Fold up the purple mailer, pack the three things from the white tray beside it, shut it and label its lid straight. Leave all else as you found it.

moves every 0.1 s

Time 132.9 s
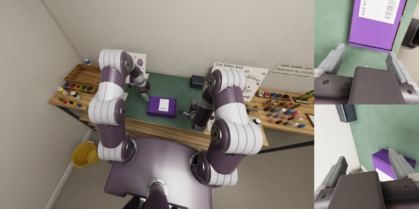C558 R558666350510557581493582443094e552564310 L479665377529596501489505401094e461559328

L455482519502500501500
L459483517502500500500
L474489511
L490496503
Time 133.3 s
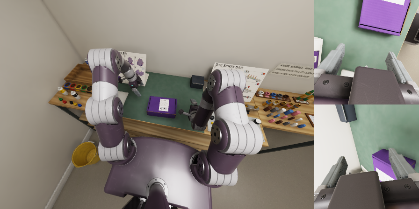C558 R558666350510557581493582443094e553564310 L465659382529596503489507401094e453559328

hold
hold
hold
hold
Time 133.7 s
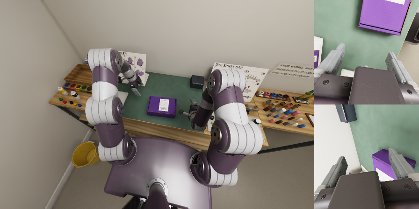C558 R558666350510557581493582443094e552564310 L465659382528596503490507401094e452559328

hold
hold
hold
hold
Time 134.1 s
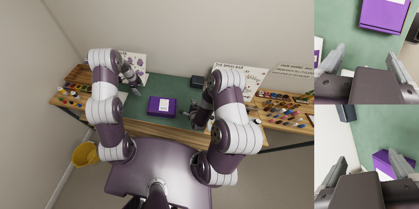C558 R558666350510557581493582443094e552564310 L465659382528596503490507401094e452559328

hold
hold
hold
hold
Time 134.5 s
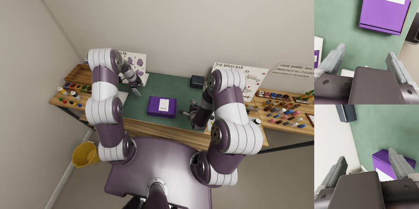C558 R558666350510557581493582443094e552564310 L465659382528596503490507401094e452559328

done
